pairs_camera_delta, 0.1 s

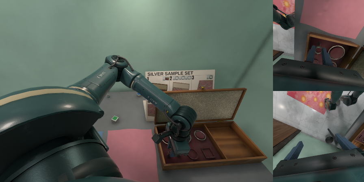R 437 298 -23, 0 80 61, -68 -45 59, 110. L 148 251 473, 0 80 60, -7 -60 80, 23. Base. Head 47 37. Camera 568, 0 -80 -60

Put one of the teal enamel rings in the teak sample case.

R: position x=+0 y=+0 z=+0 | L: position x=+0 y=+3 z=+3 grip=-8 | base forward=+0 left=+0 turn_left=+0.0 | head pan=-0.1 tilt=+0.0
